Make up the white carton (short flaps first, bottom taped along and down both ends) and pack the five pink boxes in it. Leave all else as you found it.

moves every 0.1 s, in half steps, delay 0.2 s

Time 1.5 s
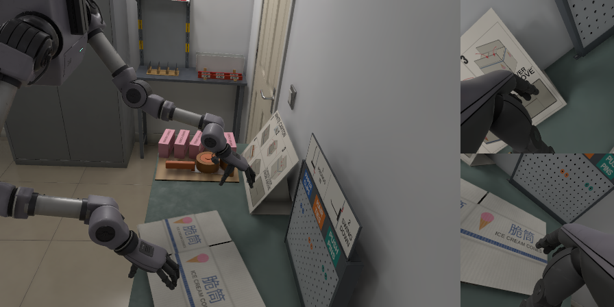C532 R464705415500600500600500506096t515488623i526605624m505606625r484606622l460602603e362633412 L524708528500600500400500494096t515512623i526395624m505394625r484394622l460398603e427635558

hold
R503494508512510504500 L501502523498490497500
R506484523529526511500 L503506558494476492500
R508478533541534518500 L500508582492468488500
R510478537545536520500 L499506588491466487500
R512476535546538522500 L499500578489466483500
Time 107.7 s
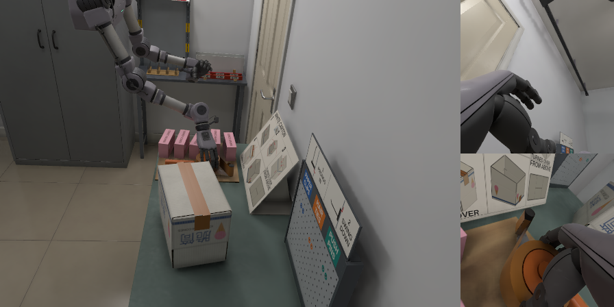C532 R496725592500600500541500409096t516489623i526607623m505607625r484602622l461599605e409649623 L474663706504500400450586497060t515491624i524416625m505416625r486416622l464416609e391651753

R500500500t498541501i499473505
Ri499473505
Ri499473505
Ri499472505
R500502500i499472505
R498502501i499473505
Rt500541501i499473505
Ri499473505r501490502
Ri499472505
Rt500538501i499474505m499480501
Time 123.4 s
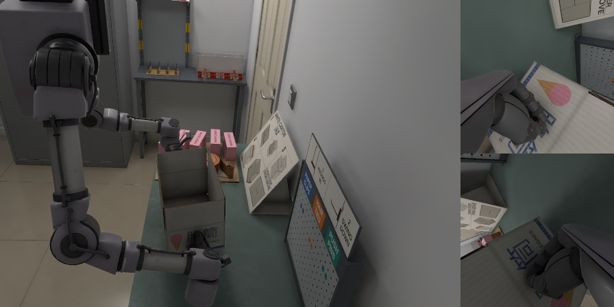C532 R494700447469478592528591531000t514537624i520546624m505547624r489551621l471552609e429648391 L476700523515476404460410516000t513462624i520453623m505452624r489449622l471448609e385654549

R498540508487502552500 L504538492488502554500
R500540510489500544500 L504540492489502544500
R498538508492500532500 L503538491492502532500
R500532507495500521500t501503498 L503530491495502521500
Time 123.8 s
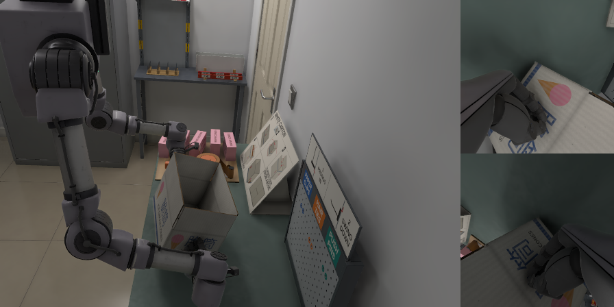C532 R494708447479478595492597521000t514537624i520547624m505548624r489551621l471552609e434649396 L476707523524477406498403524000t513462624i520453624m505451624r489449622l471448609e393655548

R498518508498500511500 L502516492
R500506510 L502504492499500503500
Ri500505501
hold
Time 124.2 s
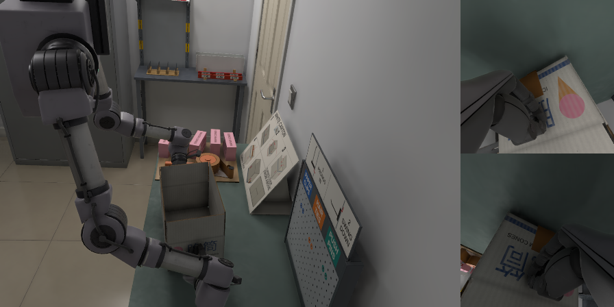C532 R494713447482478596479596518000t514536623i520546624m505548624r489551621l471552609e441650401 L477713523527477407510404527000t513462624i520453623m505452624r489449622l471448609e400655549

L502498492t501497499
Rt500501500i501508503m500505502r500503500l499503501 L500498500t500501499i501490502m500495501r500496500l499496500
Rt500494501i501515504m500511502r499509501l499507501 L497496509t500511500i502480503m500490500r499491500l497488501
Rt500488501i502519503m500512501r499508499l498510500 L495496518t500519500i502477502m500479501r498481500l497484500
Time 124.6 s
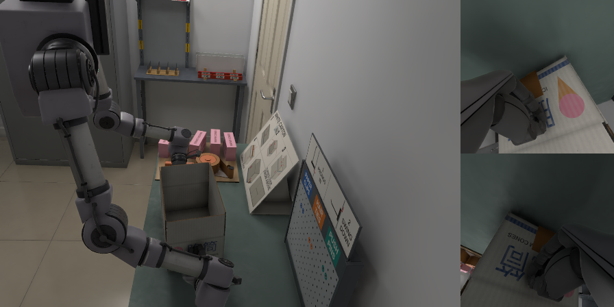C532 R494713447482478596479596518000t514537623i520547623m505547624r489551621l471552609e441650401 L476713523527477407510404527000t513462624i520453624m505451624r489449622l471448609e400655548

Ri502518502m500516502r499512500 L493494522t500518501i502476502m500484500r499485500l496483500
Ri502517501m500513501l499506500 L494462526501500494500t501510501i502480501m500486501r499490500
Rt500499500i501513500m500506500l499506500 L493420529504500485500t501503500i501486500r499494500
Rt501501500 L491392533505500479500t501500500i500496500
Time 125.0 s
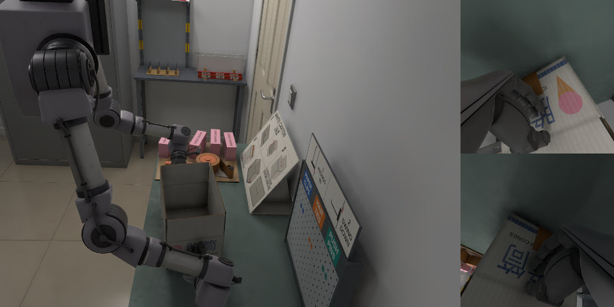C532 R494713448482478596479596518021t514526624i522562625m505562626r488562621l469562609e441650402 L476711527527477407510404527033t513480624i523430625m505432625r487432622l467430610e399654551

Ri500503500 L491380533504500478500i500503500
Ri500499500 L490376536504500478500t500499500i500505500
Ri500498500 L490370536503500476500i500504500
Rt500501500i500496500 L490368538505500475500
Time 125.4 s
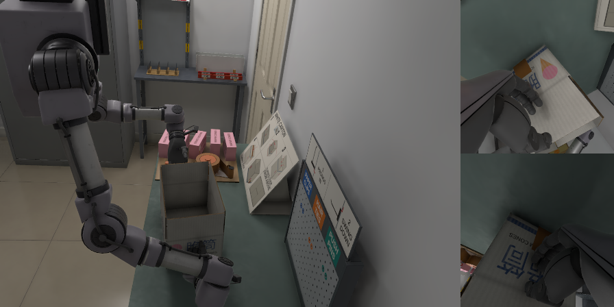C532 R494713448482478596479596518028t515526624i523571625m505566625r488566622l468567609e441650402 L474689533524477406496403523040t514481624i523424626m505428626r487428622l466427610e386652559

R499500503i500496500 L490372536503500476500
R495500521t500502501i500496500 L489368537503500476500t501499501i500501500
R490500546t500501501 L490376536503500476500i500501500
R485500561 L492414524502502484500i500501500
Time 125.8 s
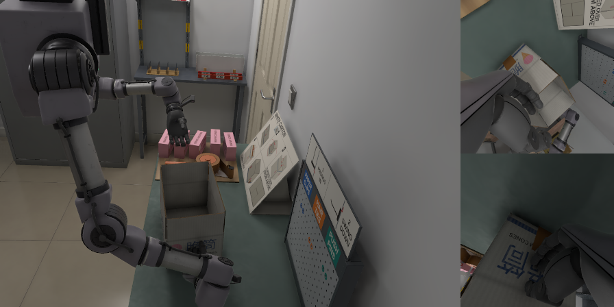C532 R494713449482478596479596518025t515527624i522567625m505566625r488566622l468567609e441650402 L472661541520477405479404518038t514480624i523426626m505428626r487427622l466426610e374641580

R487500562 L497464509
R486498558
R484498559
R485500563
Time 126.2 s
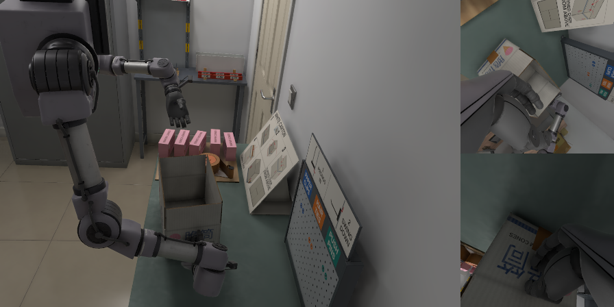C532 R492713460482478596479596518023t515528625i522565625m505566625r488566622l468567609e436652407 L470646545517478404470406517037t515479625i523427626m505428626r487427622l466426610e371623599

R487500562
R487500562
R486500558
R494500526
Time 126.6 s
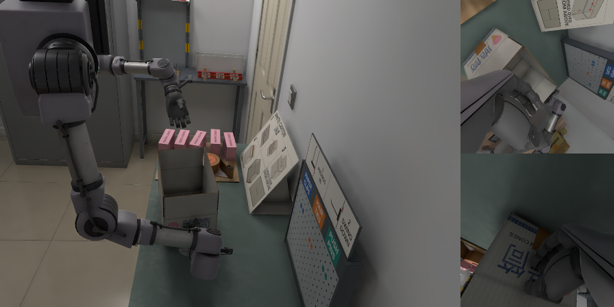C532 R488713474482478596479596518023t515528625i522565625m505566625r488566622l468567609e432655416 L470646545517477404470406517036t515479625i523427626m505428626r487427622l466426610e371623599

R504496488
R508464468501500494500
R506424469504500485500
R503394476506500477500
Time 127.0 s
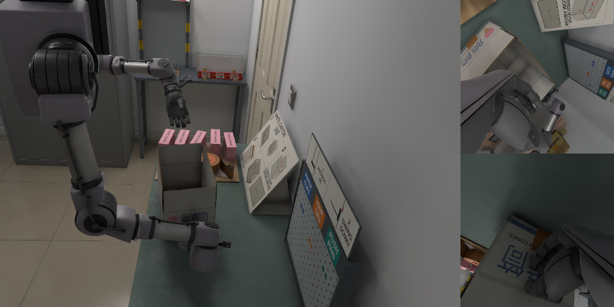C532 R488712478482478596479596518023t515528625i522565625m505566625r488566622l468567609e430655419 L470646545517477404470406517036t515479625i523427626m505428626r487427622l466426610e371623599

R504382481508500473500
R505378482509500470500
R504374481510498469500
R504372481510498469500
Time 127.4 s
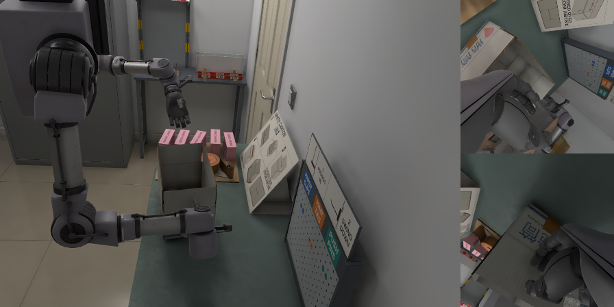C532 R488693473479478595493598521023t515528625i522565625m505566625r488566622l468567609e421654408 L470646545517477404470406517036t515479625i523427626m505428626r487427622l466426610e371623599

R505372482510500469500
R503370483512500468500
R503376483512498468500
R502416489507498478500
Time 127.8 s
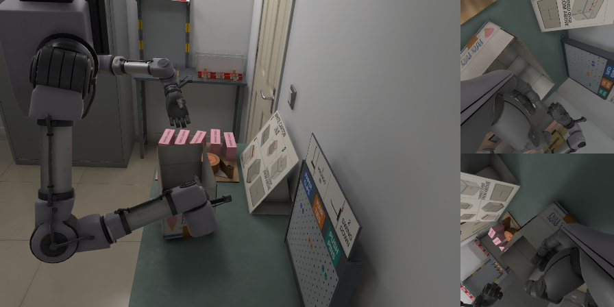C532 R489666469473478594516595526023t515528625i522565625m505566625r488566622l468567609e417649392 L470646545517477404470406517036t515479625i523427626m505428626r487427622l466426610e371623599

R499464496504500492500
hold
hold
R502500499
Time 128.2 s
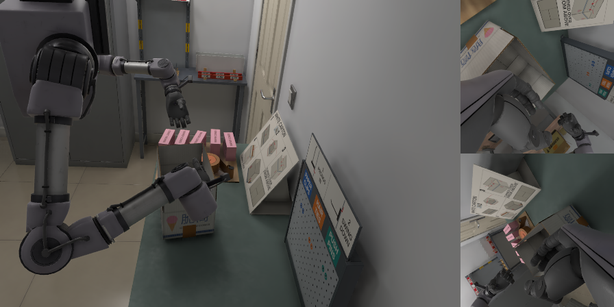C532 R489648467469478593530590531023t515528625i522565625m505566625r488566622l468567609e420641378 L470647545517477404470406517036t515479625i523427626m505428626r487427622l466426610e371623599

hold
R503500501
hold
R503500501
hold
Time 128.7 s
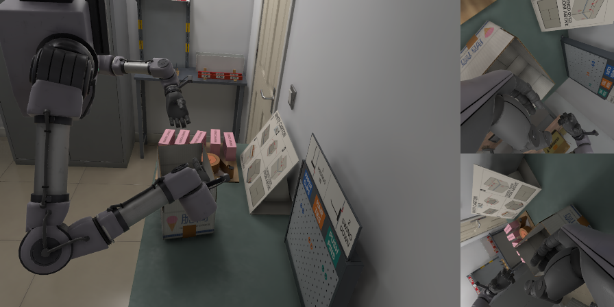C532 R489648467469478593530590531023t515528625i522565625m505566625r488566622l468567609e420641378 L470646545517477404470406517036t515479625i523427626m505428626r487427622l466426610e371623599

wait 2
Lt500502500i500497501m500499500
Lt499511501i501487502m500492501r501508497l501504499
Lt499523501i502476501m500480502r502524481l504520492
Lt500529498i503474498m500472500r502531461l507534475
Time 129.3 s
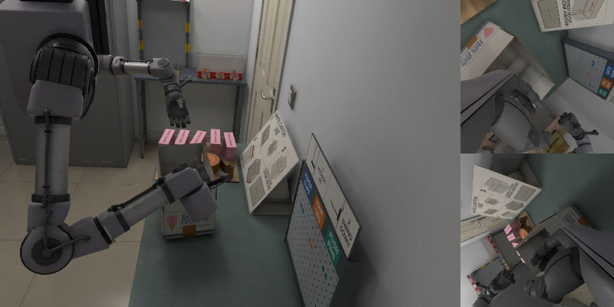C532 R489648467469478593530590531023t515528625i522565625m505566625r488566622l468567609e421641378 L470646545517477404470406517039t515480625i523425626m505427626r487428622l466427610e371623599

Lt501523497i502482497m500475498r501523451l505530459
Li501490497r500509468l503516462
Lm500493499r500502486
Lr500500495l500499491
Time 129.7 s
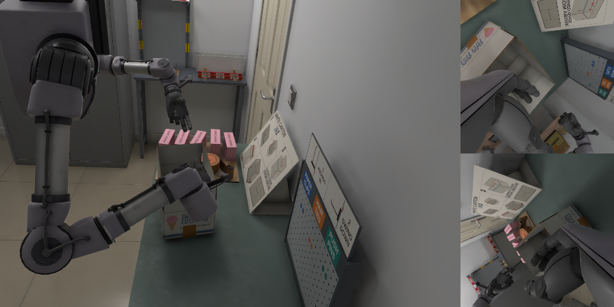C532 R489648467469478593530590531023t515528625i522565625m505566625r488566622l468567609e421641378 L470646545517477404470406517096t515510624i526398625m505398626r489461576l473463576e371623599

Li500499500r500499496l500499495
hold
B498502497
B494506491
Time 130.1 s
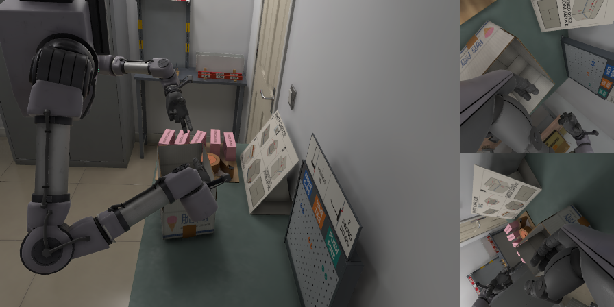C532 R489648467469478593530590531023t515528625i522565625m505566625r488566622l468567609e421641378 L470646545517477404470406517096t515512623i526394624m505393625r489460567l473463560e371623599

B489511483
B484517475
B479522467
B474528459
